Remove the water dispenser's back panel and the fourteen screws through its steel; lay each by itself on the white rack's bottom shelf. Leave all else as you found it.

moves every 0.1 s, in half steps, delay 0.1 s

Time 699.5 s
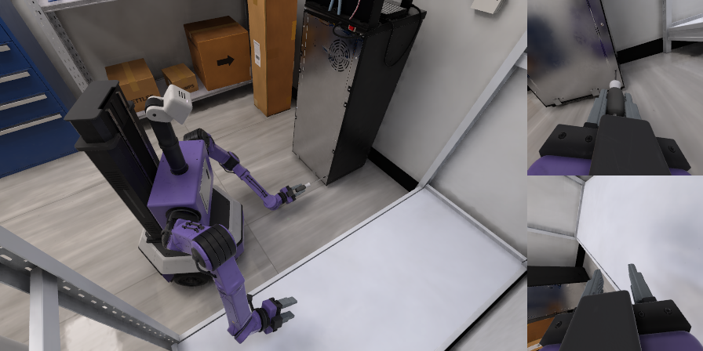C549 R520752310579550536483574435047e465646320 L550799484585505552546538420030e444757501

L506498505370494424500e497502500
L506498505368492423500e498502499
L506498505368492423500e498502499
L506498505367492421500e498500499
L506500505367492421500e498500499
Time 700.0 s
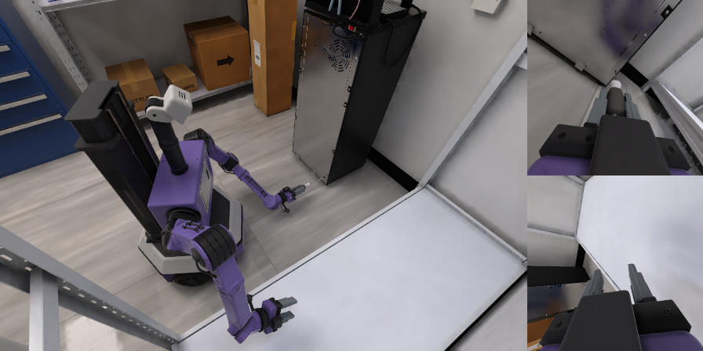C549 R520752310579550536483574435047e465646320 L550799484585505552545444431030e443758501

L506498505367492421500e498500499
L506498505368494423500e498500499
L506498505368494423500
L506498505368492423500
L508498503367492421500e501502498
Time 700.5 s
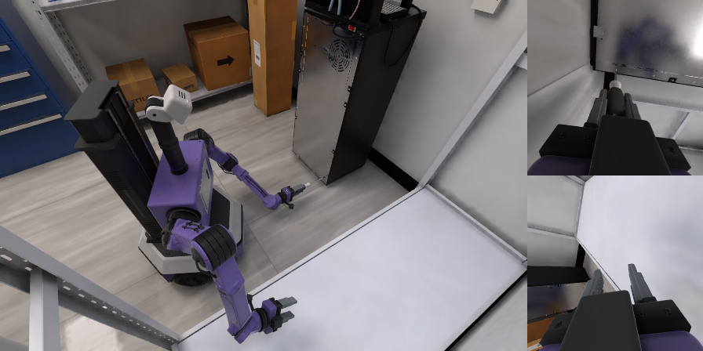C549 R520752310579550536483574435047e465646320 L550799484586505551502400508030e442758501

L508498503367492421500e500502497
L506498505367492421500e497504498
L506498505368492423500e498500499
L506498505368494423500
L506498505368492423500e501500498
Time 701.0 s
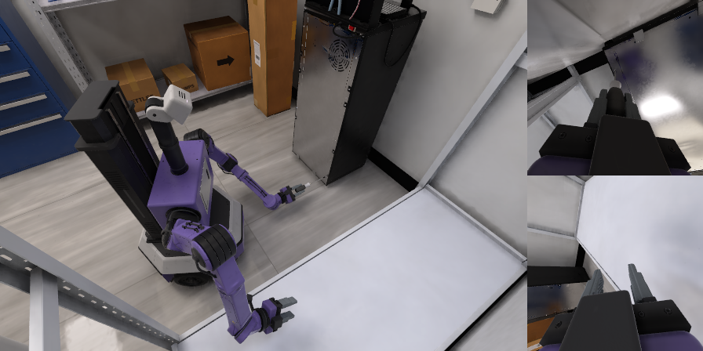C549 R520752310579550536483574435047e465646320 L550799484586505551460445573030e441759500

L506498505367492421500e500500497
L508498503367492421500e501502496
L506498505367492421500e502500497
L506498505368492423500e501500498
L506498505375494427500
